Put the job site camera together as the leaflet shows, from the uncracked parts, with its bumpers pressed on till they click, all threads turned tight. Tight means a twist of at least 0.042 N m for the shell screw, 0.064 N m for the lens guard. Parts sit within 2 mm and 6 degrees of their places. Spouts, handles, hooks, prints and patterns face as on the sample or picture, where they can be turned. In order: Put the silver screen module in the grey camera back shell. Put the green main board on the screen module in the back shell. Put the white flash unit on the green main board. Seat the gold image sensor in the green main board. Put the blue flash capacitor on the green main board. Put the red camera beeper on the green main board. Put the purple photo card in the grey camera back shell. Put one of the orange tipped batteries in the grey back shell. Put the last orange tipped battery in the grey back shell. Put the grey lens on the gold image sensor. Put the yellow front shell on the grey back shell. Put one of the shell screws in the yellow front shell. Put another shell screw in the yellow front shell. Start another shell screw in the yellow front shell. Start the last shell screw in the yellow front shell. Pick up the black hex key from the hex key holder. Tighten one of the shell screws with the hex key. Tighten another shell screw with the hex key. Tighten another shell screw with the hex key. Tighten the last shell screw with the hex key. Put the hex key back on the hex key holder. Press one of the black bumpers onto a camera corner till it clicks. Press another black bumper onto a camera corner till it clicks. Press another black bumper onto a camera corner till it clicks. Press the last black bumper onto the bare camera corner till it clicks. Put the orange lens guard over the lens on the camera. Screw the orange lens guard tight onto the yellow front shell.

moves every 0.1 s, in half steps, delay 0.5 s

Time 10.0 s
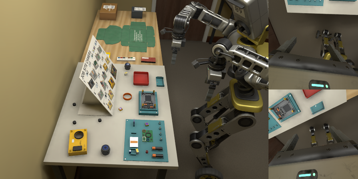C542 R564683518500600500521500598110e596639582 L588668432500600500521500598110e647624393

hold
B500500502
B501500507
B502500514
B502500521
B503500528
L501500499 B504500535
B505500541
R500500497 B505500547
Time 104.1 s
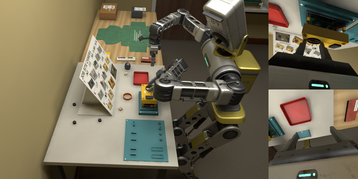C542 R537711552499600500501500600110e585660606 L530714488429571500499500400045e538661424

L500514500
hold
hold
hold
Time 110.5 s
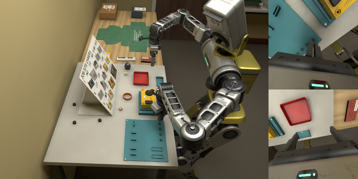C542 R537711552499600500501500600110e585659606 L544730444500600500584500555005e561671373

L481502571500428500500
L487520554500444500500
L492532534501462501500
L496522516501482501500
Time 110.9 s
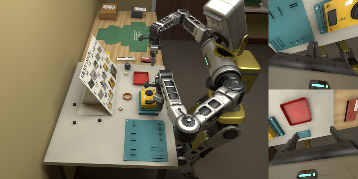C542 R537711552499600500501500600110e585659606 L542717451500600500547500589005e554667380

L499508504
hold
hold
L500504500501498499500
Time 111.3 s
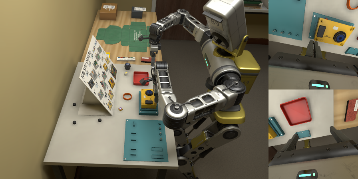C542 R537711552500600500501500600110e585660606 L539718465501600499497501600005e546666393

L499508501
L499512501
L500516500
L501512499
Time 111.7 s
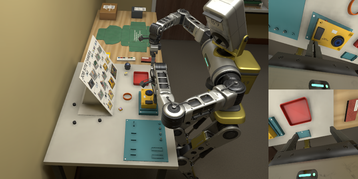C542 R537711552499600500501500600110e585660606 L538721467500600500489500599005e545668395

L501508499
hold
hold
L500500500
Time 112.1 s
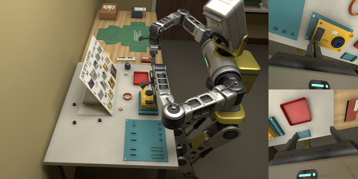C542 R537711552499600500501500600110e585660606 L538723467501600500488500599005e545669395

L500492500
hold
L503496500
L501506499
L501514499
L500512500
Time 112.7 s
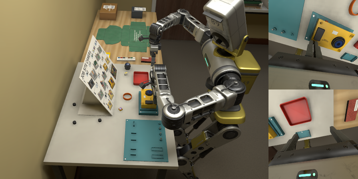C542 R538711552499600500501500600110e585660606 L538723467500600500488500599005e545669395

hold
hold
L500504500
L500506500500502500500
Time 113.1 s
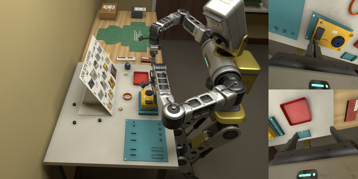C542 R538711552499600500501500600110e585660606 L538722467501600500489500599005e545669395

L500504500500512500500
L500502500500520500500
L500502500500514500500
hold
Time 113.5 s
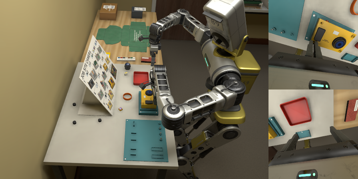C542 R537711552499600500501500600110e585660606 L538724467501600500488500599005e545670395

hold
L500502500500500500510
L500502500500500500507
L500498500
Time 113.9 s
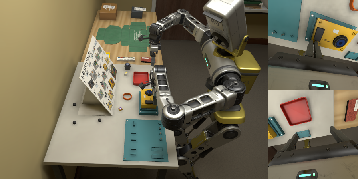C542 R538711552499600500501500600110e585660606 L538724467501600500498500600005e545670395

L500486500
L501476496
L505470469
L512472436500502500500
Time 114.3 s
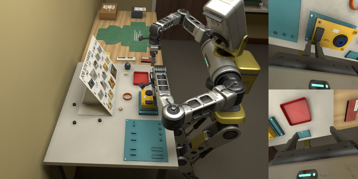C542 R537711552500600500501500600110e585660606 L538724467501600500498500600015e545670395

L516484412e551484416
L518502401500502500500
L520524402
L519542412500502500500
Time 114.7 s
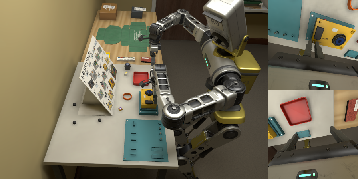C542 R537711552500600500501500600110e585660606 L539721466501600500498500600012e545669395

L512554439
L505558469
L501540487
hold
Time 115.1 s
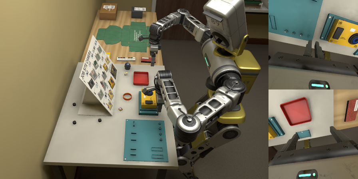C542 R537711552499600500501500600110e585659606 L542719446500600500500500600012e556666378

hold
hold
L499508499500500500503
L499518499
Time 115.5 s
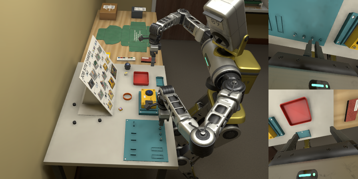C542 R538711552500600500501500600110e585659606 L544730435500600500501500600012e568670367

L500524500
L500522500
L500514500
hold
hold
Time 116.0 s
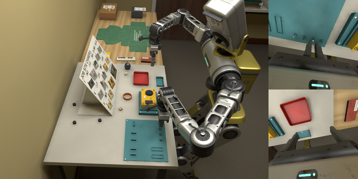C542 R537711552499600500501500600110e585659606 L544732435500600500501500600015e569671367

hold
L500500500499500501485
hold
hold
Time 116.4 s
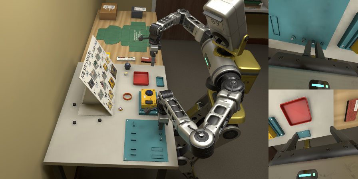C542 R537711552499600500501500600110e585659606 L544736435500600500501500600015e569673367

hold
L500494500
L500482500
L499462504500498500500
